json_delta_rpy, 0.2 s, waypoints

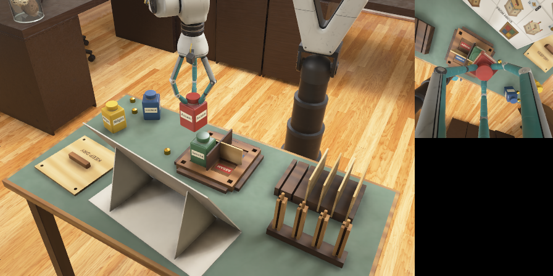R 400 -286 1051, 0 -1 -100, -14 -99 1, 36, tips 0 -24 198, 22 13 199, -21 12 199. Base. Camera 1285 149 1691, -71 -32 -62, -41 91 0

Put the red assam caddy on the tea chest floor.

{"arm": {"position": {"x": 4.7, "y": 72.5, "z": -2.2}, "rotation": {"roll": 0.0, "pitch": 0.1, "yaw": 7.0}, "grip": 0.12, "thumb": {"thumb_x": 0.0, "thumb_y": 13.2, "thumb_z": -3.3}, "index": {"index_x": -19.0, "index_y": -10.9, "index_z": -6.1}, "middle": {"middle_x": 18.3, "middle_y": -10.6, "middle_z": -6.5}}, "base": {"forward": 0.1, "left": -0.1, "turn_left": 0.0}}
